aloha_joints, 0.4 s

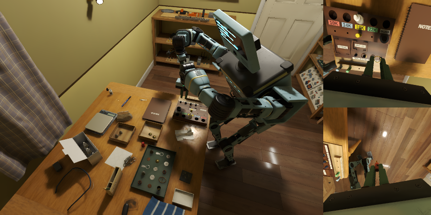R joints 153 70 -98 120 117 -107 56, 387 -339 157, -20 2 -98, -6 -100 -1, 11. L joints 137 2 -89 87 101 -92 140, 467 -71 111, 0 0 -100, 81 -59 0, 18. Torso joints 260. Base. Camera 806 665 843, -17 -67 -72, -97 25 0
[2.396, 0.031, -1.549, 1.523, 1.768, -1.612, 2.439, 0.17, 2.669, 1.227, -1.710, 2.092, 2.036, -1.865, 0.985, 0.10, 0.260, 0.000, 0.000, 0.000]

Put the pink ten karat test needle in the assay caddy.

[2.331, -0.054, -1.595, 1.443, 1.704, -1.557, 2.487, 0.12, 2.669, 1.299, -1.697, 2.019, 1.999, -1.933, 0.961, 0.07, 0.260, 0.000, 0.000, 0.000]
